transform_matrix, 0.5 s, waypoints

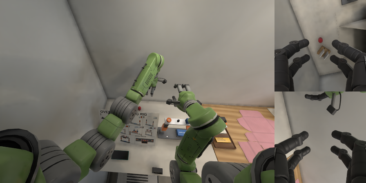R 459 -195 1250, 87 -1 -50, 50 2 86, 45, tips 18 -31 147, 18 31 147, -18 31 147, -18 -30 147. L 577 -63 1109, -1 -1 -100, -96 29 1, 45, tips 18 30 147, 18 -30 147, -18 -31 147, -18 30 146. Base. Camera 111 7 1666, 63 4 -77, 7 -100 0
right matrix: -0.006 0.501 0.865 0.459 1.000 0.023 -0.007 -0.195 -0.023 0.865 -0.501 1.250; gripper: 0.045; thumb: 0.018 -0.031 0.147; index: 0.018 0.031 0.147; middle: -0.018 0.031 0.147; ring: -0.018 -0.030 0.147
left matrix: -0.287 -0.958 -0.014 0.577 -0.958 0.287 -0.011 -0.063 0.014 0.010 -1.000 1.109; gripper: 0.045; thumb: 0.018 0.030 0.147; index: 0.018 -0.030 0.147; middle: -0.018 -0.031 0.147; ring: -0.018 0.030 0.146
base: 0.000 0.000 0.000

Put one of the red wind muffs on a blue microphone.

right matrix: -0.005 0.501 0.866 0.458 1.000 0.022 -0.007 -0.197 -0.022 0.865 -0.501 1.250; gripper: 0.046; thumb: 0.019 -0.030 0.147
left matrix: -0.612 -0.791 -0.004 0.581 -0.791 0.612 0.000 -0.009 0.003 0.004 -1.000 0.913; thumb: 0.018 0.031 0.147; index: 0.018 -0.030 0.146
